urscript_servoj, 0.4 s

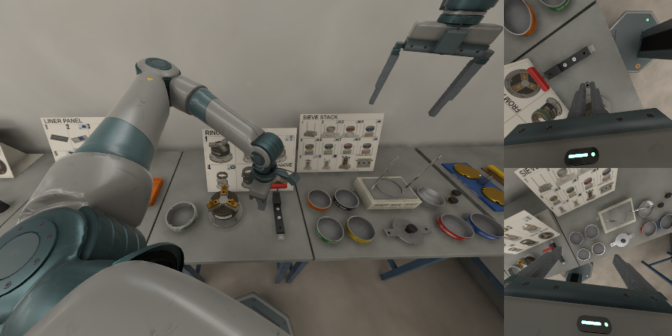R joints 120 14 -107 60 -60 97 -136, 703 -96 473, 0 0 -100, 0 -100 0, 128. L joints 99 40 -113 136 82 -73 15, 427 168 151, 1 0 -100, -99 -16 -1, 12. Torso joints 775. Base. Camera 127 40 681, 60 34 -72, 49 -87 0
servoj([2.1001, 0.2360, -1.8604, 1.0554, -1.0529, 1.6960, -2.3659]) # right
rq_move(0) # right
servoj([1.7351, 0.6943, -1.9745, 2.3669, 1.4251, -1.2709, 0.2591]) # left
rq_move(232) # left
set_torso([0.775])
set_base([0.000, 0.000, 0.0000])

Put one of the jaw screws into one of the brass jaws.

servoj([1.8975, 0.9752, -1.9640, 2.4513, 1.5878, -1.3545, -0.0529]) # left
rq_move(255) # left
set_base([0.000, 0.000, -0.0004])
